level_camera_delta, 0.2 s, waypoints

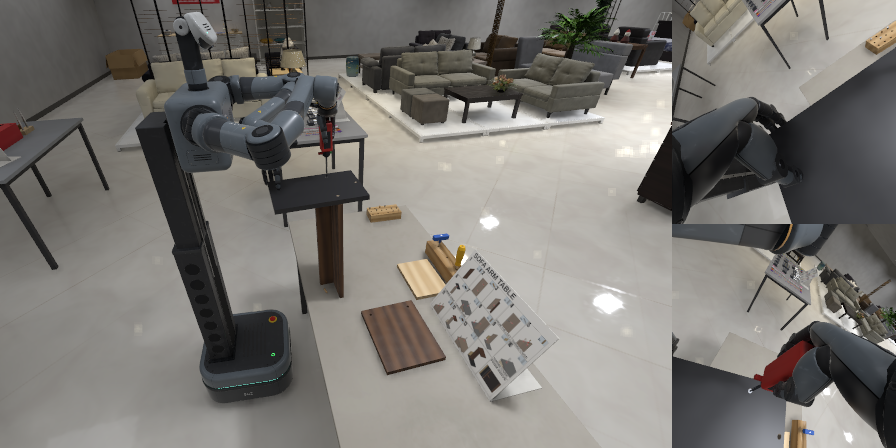R -51 439 1228, 0 100 -1, -1 1 100, 35, tips 11 22 123, 26 71 124, 6 76 125, -14 65 121. L -234 594 1167, 8 97 -22, 30 -23 -93, 69, tips 17 -6 124, 28 -91 124, 6 -92 125, -17 -91 121. Base. Camera 1799, -1 56 83, 100 1 0

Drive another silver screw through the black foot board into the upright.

R501507498500505501486t519548478i498472490m500478492r498499500 L501501497500501501497t500500500i500502500m500504500r500501500 B500500499
